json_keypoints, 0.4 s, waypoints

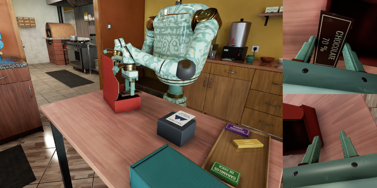R 410 -194 139, 35 22 -91, -4 -97 -25, 40. L 430 101 108, 0 2 -100, -4 -100 -2, 57. Base. Camera 788 832 414, -47 -80 -37, -86 50 2
{"right": {"points": [367.8, -220.6, 248.5, 411.2, -165.0, 146.9, 408.8, -223.1, 131.9]}, "left": {"points": [430.5, 99.0, 228.2, 428.9, 63.2, 107.5, 431.7, 139.6, 109.0]}, "base": [0.0, 0.0, 0.000]}

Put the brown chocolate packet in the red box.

{"right": {"points": [367.8, -221.0, 248.4, 411.1, -165.2, 146.9, 408.8, -223.2, 131.8]}, "left": {"points": [439.0, -37.9, 226.4, 437.8, -73.3, 106.0, 440.5, 0.5, 106.9]}, "base": [0.0, 0.2, 0.000]}
